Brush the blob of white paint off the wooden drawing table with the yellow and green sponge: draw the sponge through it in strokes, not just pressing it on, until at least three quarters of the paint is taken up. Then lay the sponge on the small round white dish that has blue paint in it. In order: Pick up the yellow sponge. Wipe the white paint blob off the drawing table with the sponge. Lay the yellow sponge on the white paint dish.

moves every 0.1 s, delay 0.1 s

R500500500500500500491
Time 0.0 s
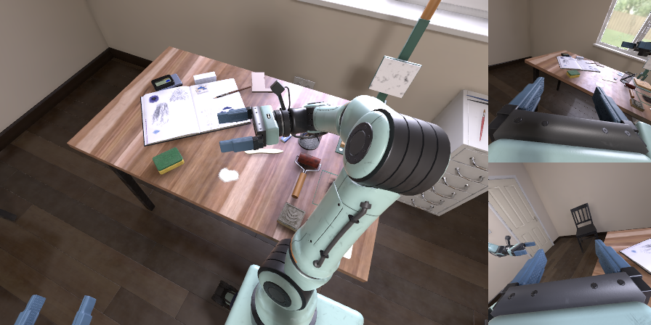C558 R487616346401507487489519598094e547564296 L414638261503516599600494498094e450569178

R496505502501499496500
R489513505503496490500
R483520509506494483500
R479524511507492480500
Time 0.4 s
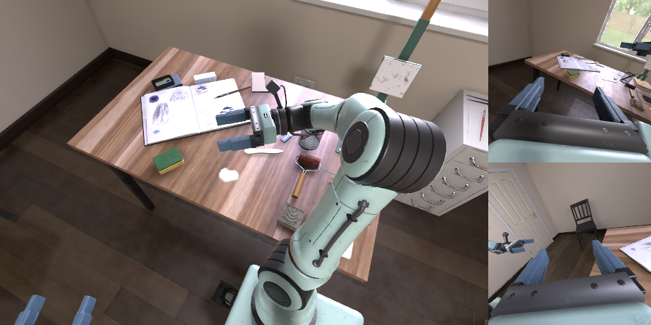C558 R485618347402513485487518598085e546564296 L414638261503516599600494498094e449569178

R479526511508492479500
R479527511507492479500
R478528512508492479500
R477529514508493480500
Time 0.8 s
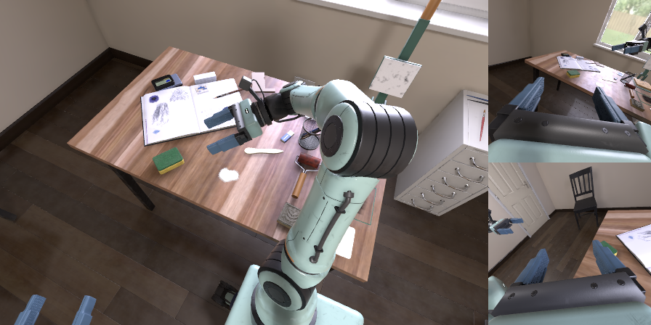C558 R478627351410539478482513597085e540564301 L414638261503516599600494498094e450569178

R476531515509492480500
R475532515509492480500
R473535517509492480500
R469537518510491481500
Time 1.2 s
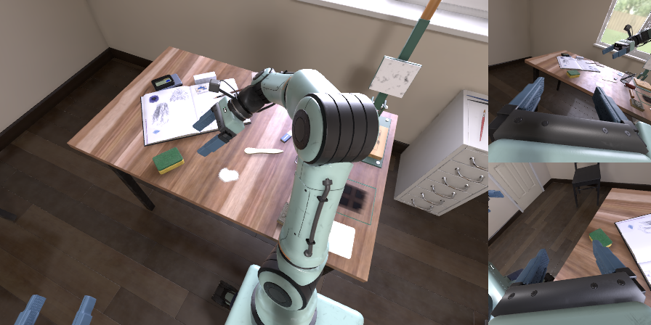C558 R469637356425561475475508596085e531565306 L414638261503516599600494498094e450569178

R466541521510490483500
R461545523510489486500
R459548524508489490500
R457549524506489494500
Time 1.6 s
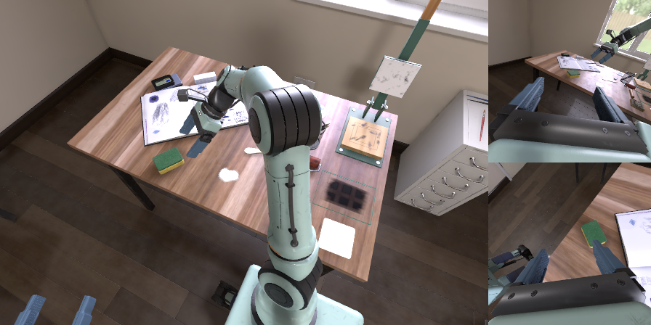C558 R459650362440576475466504594085e516570314 L414638261503516599600494498094e450569178

R457549524504489498500
R457548523502489500500
R462543520500491502500
R469535516499493503500
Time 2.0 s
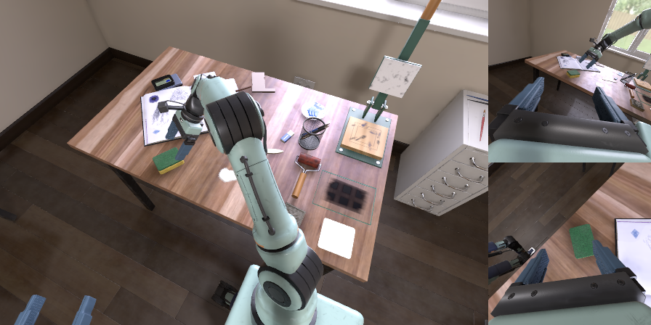C558 R442668371448580471452501588085e497584325 L414638261503516599600494498094e450569178

R479523511499495503500
hold
hold
R500500500
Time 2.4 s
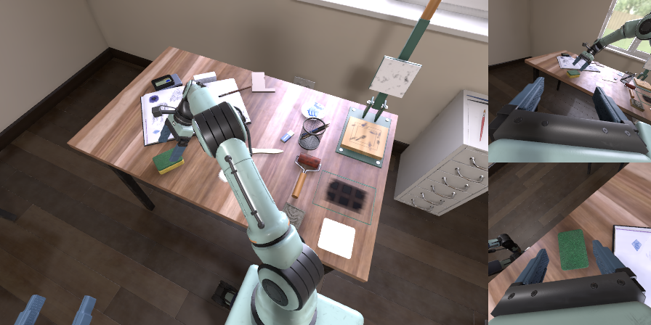C558 R435676375448579467446501584085e490596331 L414638261503516599600494498094e450569178

hold
hold
R498505499
R496514498
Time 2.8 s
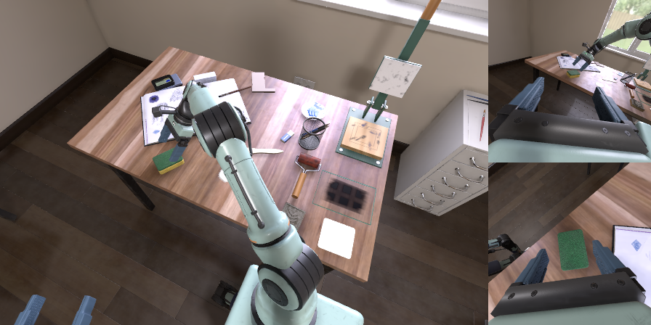C558 R435676375448579467447500585085e490596332 L414638261503516599600494498094e450569178

R493523496
R491529496
R490529495
R491526496
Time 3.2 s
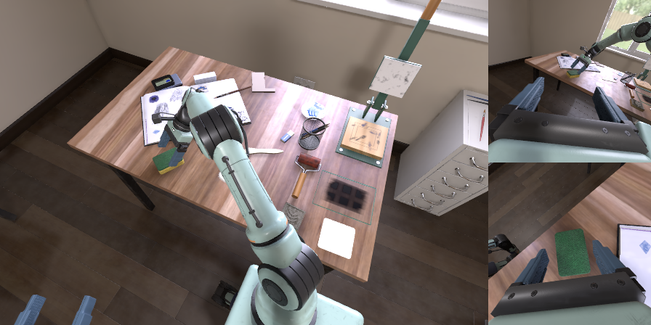C558 R433684373448579467447500585085e488599332 L414638261503516599600494498094e450569178

R494519497501501500500
hold
R499504499
R499500499500500500500
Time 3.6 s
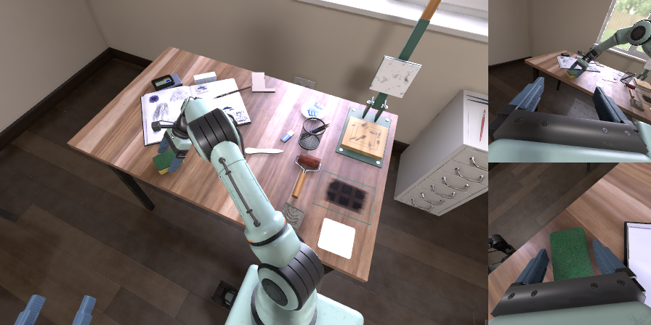C558 R431690372448579468447500585085e486603333 L414638261503516599600494498094e450569178

hold
R500500500500500500462
hold
hold
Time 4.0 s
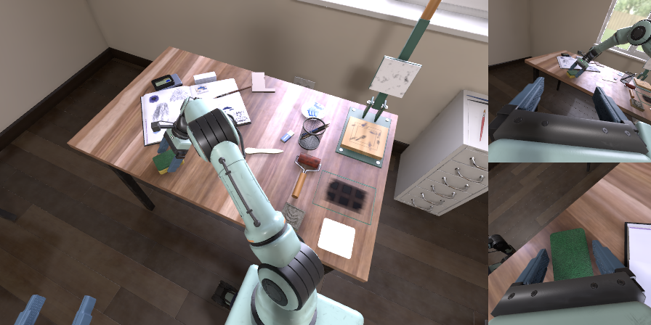C558 R431690372448579468447500585068e486603333 L414638261503516599600494498094e450569178

hold
hold
R503494498
R509484495
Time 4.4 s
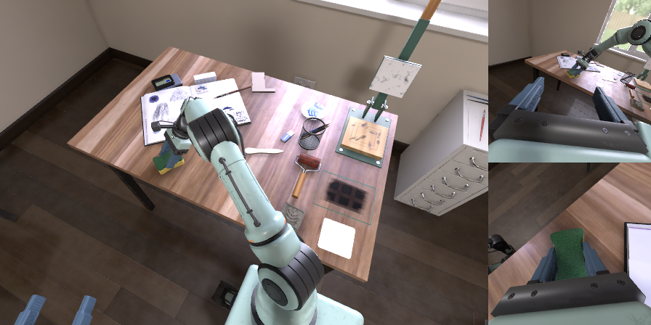C558 R431690372448579468447500585049e486603333 L414638261503516599600494498094e450569178

R518474491500501500500
R528470486500503500500
R538475481500505500500
R546484476499507500500
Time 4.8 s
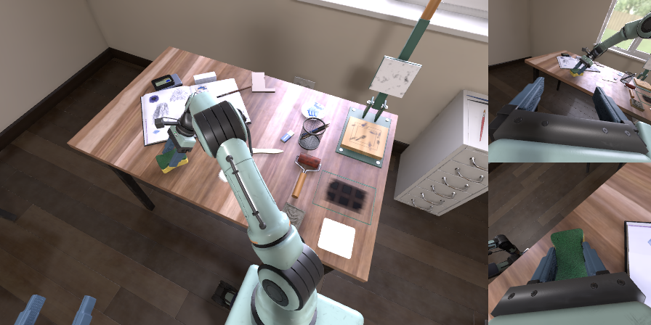C558 R438682369447579469449499586049e490595331 L414638261503516599600494498094e450569178

R552492474499508500500
R555497473499509500500
R556499472500509499500
R556500472500509499500
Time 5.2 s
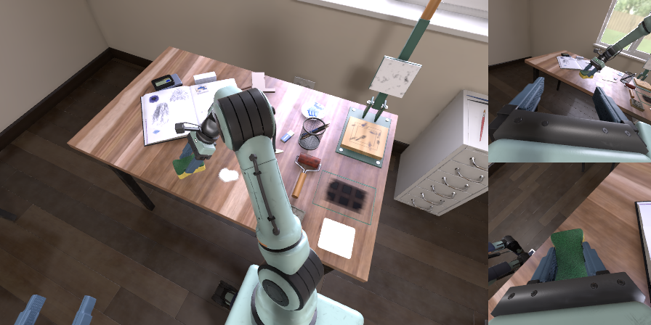C558 R455679360444579474458500591049e502582325 L414638261503516599600494498094e450569178

R556501471500509499500
R556503472500509500500
R554507473500508500500
R549510475499506500500
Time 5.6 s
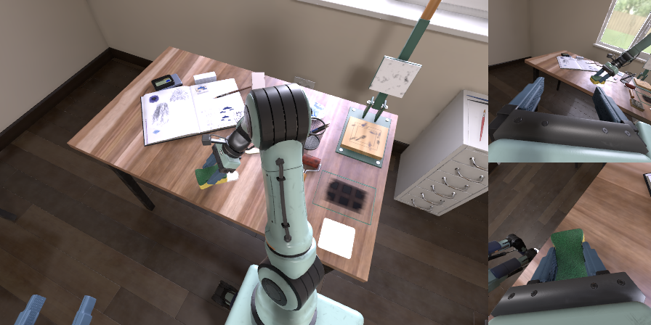C558 R474679351441579481468499595049e514573319 L414638261503516599600494498094e449569178

R542513479499505500500
R533514483
R522511489500502500500
R511506494
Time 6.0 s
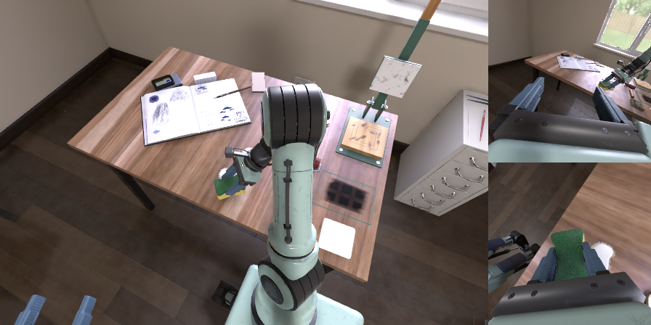C558 R488683343440578484474500597049e520571317 L414638261503516599600494498094e450569178

hold
R501500500500500499500
R500500500
hold
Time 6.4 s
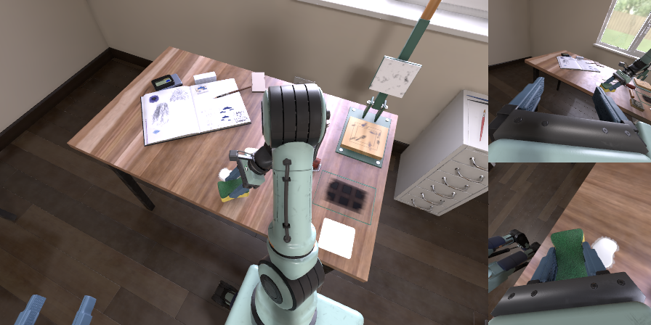C558 R490684343440579484474500597049e520572318 L414638261503516599600494498094e450569178

hold
R499505502
R499513504
R498518507
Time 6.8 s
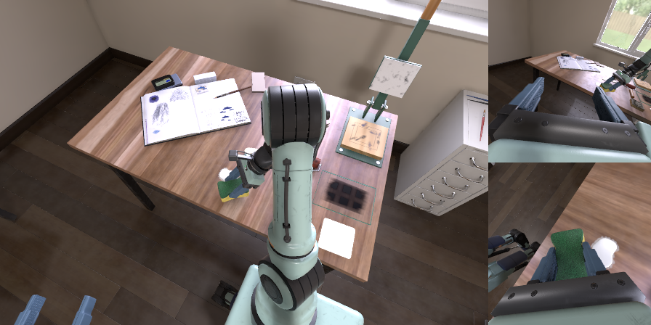C558 R490684343441579484474500597049e520572318 L414638261503516599600494498094e450569178

R498518510e481516518
R496512516
R495507522
R492503530
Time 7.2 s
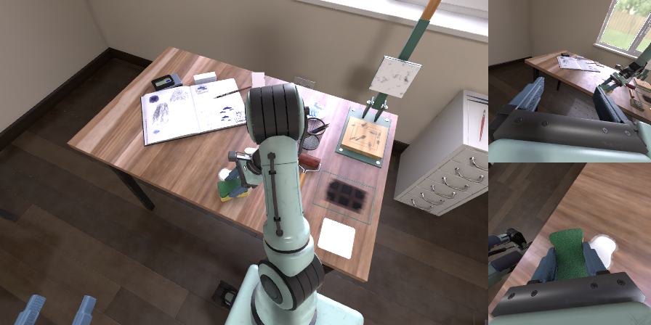C558 R489690347441579484474500597049e514577324 L414638261503516599600494498094e450569178

R491502536
R490501541
R489501542
R489501540
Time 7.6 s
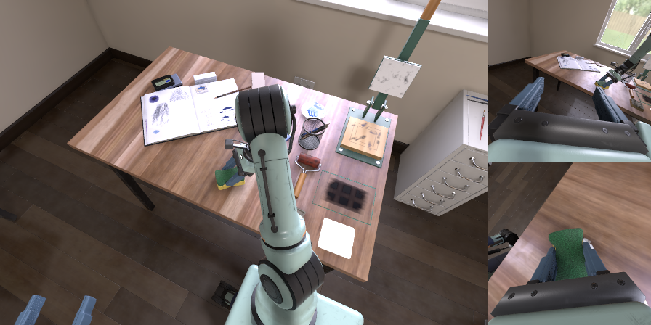C558 R486690358441579484474500597049e510581328 L414638261503516599600494498094e449569178

R490502536
R492498530
R494492523
R495489522
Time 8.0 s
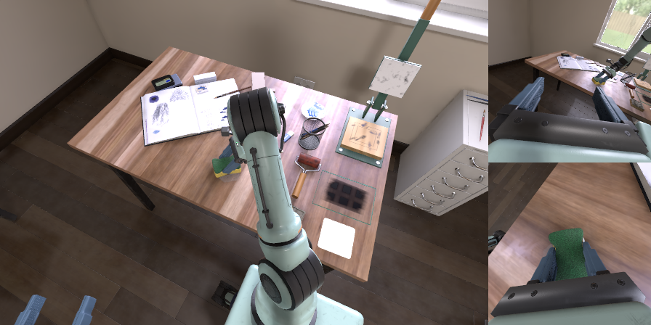C558 R483690370441579484474500597049e507587332 L414638261503516599600494498094e449569178

R494491525
R494500525
R494509520
R498512505
